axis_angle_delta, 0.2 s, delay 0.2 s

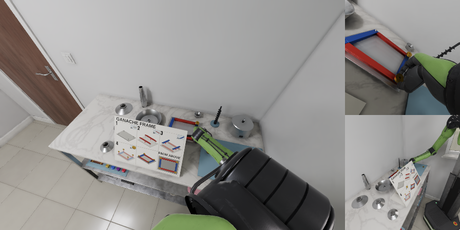R 414 -482 36, 0 -1 -100, 61 -79 1, 13, tips 15 31 124, 23 66 126, 5 52 123, -10 40 59. Base. Head -38 48. Camera 111 -49 837, 53 -41 -74, -62 -79 0

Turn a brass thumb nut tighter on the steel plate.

position: 0.3 0.2 0.2; rotation: -0.32 -0.09 0.94 5.5; gripper: 0.0; thumb: 0.4 3.3 -1.4; index: -0.3 -2.1 -0.8; middle: 0.0 -0.5 -0.2; ring: 0.0 0.2 -0.3
base: 0.0 0.0 0.0
